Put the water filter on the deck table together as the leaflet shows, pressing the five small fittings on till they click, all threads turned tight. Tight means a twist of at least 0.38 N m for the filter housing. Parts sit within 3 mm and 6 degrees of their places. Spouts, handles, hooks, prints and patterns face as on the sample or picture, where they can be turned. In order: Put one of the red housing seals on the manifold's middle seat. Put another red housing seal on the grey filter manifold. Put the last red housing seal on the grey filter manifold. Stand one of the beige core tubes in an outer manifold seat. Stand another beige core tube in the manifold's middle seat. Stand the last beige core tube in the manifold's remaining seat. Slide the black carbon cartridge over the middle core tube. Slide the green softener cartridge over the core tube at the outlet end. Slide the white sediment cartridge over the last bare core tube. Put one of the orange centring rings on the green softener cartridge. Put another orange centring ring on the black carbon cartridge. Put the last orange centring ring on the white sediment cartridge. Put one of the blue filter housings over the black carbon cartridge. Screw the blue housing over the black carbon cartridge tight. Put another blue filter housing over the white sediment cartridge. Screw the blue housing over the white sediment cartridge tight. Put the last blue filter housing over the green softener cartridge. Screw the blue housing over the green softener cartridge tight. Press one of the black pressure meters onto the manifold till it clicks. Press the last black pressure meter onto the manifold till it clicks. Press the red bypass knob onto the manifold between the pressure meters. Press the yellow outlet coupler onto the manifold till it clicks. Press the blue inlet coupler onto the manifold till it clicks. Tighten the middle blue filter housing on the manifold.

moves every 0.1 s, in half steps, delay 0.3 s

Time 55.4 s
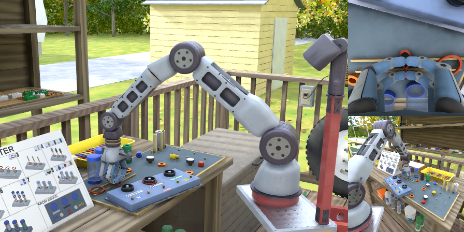C514 R443662630501600500448500415000t518493629i518508628m482506634r482493634e512537611

Rt500478503i500522504m500522499r500480499
Rt500477504i500524504m500527500r500474500
Rt500484501m500526500r500474500
Rm500513499r500487499
Rm500504500r500496500
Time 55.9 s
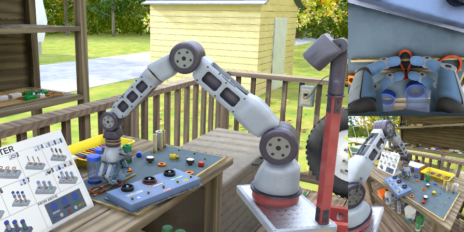C514 R443662630500600500448500415027t518478632i518521632m482517633r482483633e512537611

Ri500502500r500501500
Ri500502500
Rm500499500
hold
hold
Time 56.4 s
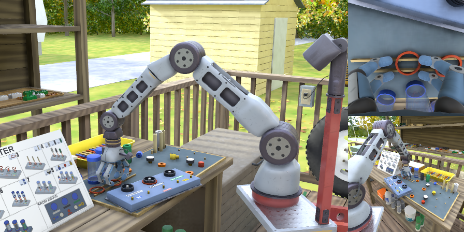C514 R443662630500600500448500415051t518466632i518533633m482534633r482466633e512537611

R500484500
R500468500
R500464500
R501474498i500499500
R500486500
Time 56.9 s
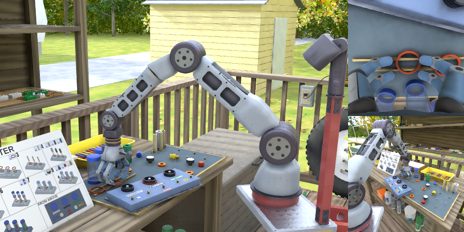C514 R443660630500600500448500415052t518467632i518534633m482534633r482466633e512537610

R500496500
hold
hold
Rt500498502i500502502m500502502r500499502
Rt500490509i500511509m500510509r500490509
Rt500478514i500525514m500525514r500475514
